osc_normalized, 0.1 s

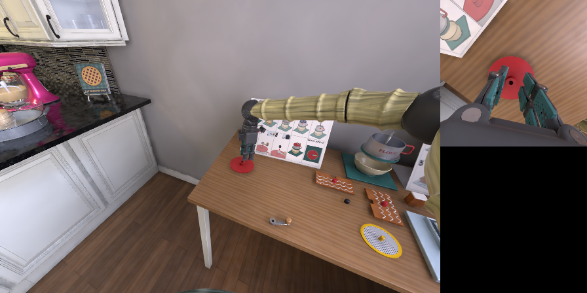R 766 160 894, 0 -1 -100, -87 -49 0, 33. Base. Camera 131 35 1397, 75 32 -58, 39 -92 0

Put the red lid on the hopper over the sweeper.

[-0.006, 0.025, -0.006, 0.000, 0.000, 0.000, 0.41, 0.000, 0.000, 0.000]
